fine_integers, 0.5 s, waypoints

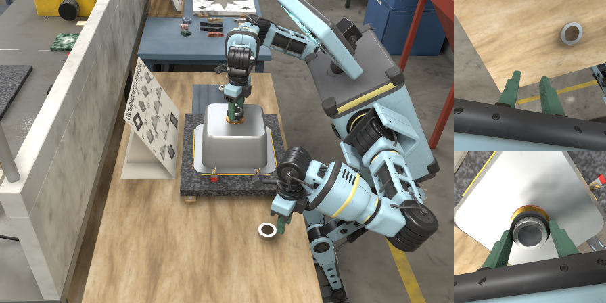R 475 -12 214, 0 0 -100, -50 -87 0, 58. L 371 486 190, 0 0 -100, -53 -85 0, 31. Base. Camera 580 1259 1076, -5 -77 -63, -100 4 3
47474,-1196,21382,30319,-8116,86,5821,37108,48575,19016,30205,-8612,59,3099,0,0,0

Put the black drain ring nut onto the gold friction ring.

47516,-1217,20653,30322,-8113,85,4835,37098,48561,19027,30206,-8612,58,3099,11,-11,0
